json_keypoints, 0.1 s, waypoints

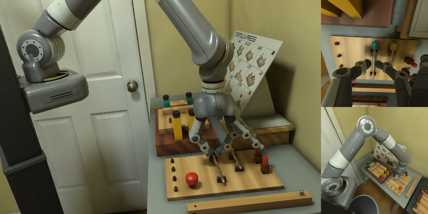R 358 -485 71, 0 0 -100, 83 -56 0, 8, tips 0 -21 174, 30 122 159, 0 11 174, -30 119 162. Base. Camera -100 -926 461, 51 78 -36, 81 -58 -11
{"arm": {"points": [358.1, -484.8, 191.1, 345.9, -477.3, 71.1, 369.2, -493.1, 71.1], "thumb": [0.0, -20.8, 173.7], "index": [30.3, 122.4, 158.9], "middle": [0.0, 10.6, 174.0], "ring": [-30.3, 119.2, 161.8]}, "base": [0.0, 0.0, 0.000]}

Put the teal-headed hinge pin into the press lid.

{"arm": {"points": [357.7, -485.0, 191.9, 339.3, -473.3, 71.9, 375.0, -497.5, 71.8], "thumb": [0.0, -24.5, 175.8], "index": [30.3, 124.9, 156.5], "middle": [0.0, 22.4, 177.6], "ring": [-30.3, 124.2, 157.8]}}
